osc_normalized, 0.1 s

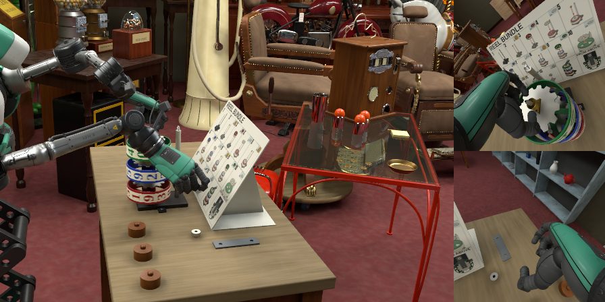R 581 -429 188, 33 31 -89, 66 -75 -1, 31, tips 16 15 110, 16 78 108, 7 44 74, -10 40 66, -21 39 60. L 526 -117 226, 5 2 -100, -96 -27 -5, 19, tips 17 -23 107, 17 -69 108, 6 -44 65, -10 -42 58, -22 -41 52. Base. Camera 308 -1595 736, 28 89 -35, 96 -28 5

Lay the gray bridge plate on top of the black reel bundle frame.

[0.086, -0.011, -0.090, -0.005, 0.005, -0.110, 0.40, -0.003, -0.005, 0.007, 0.004, -0.021, -0.008, 0.000, 0.000, -0.012, 0.000, 0.000, -0.011, -0.001, 0.007, -0.013, -0.013, 0.101, 0.054, 0.000, -0.001, 0.013, 0.60, 0.000, 0.000, 0.000, 0.000, 0.000, 0.000, 0.000, -0.002, 0.012, 0.001, 0.001, 0.024, -0.001, -0.002, -0.006, 0.000, 0.000, 0.000]
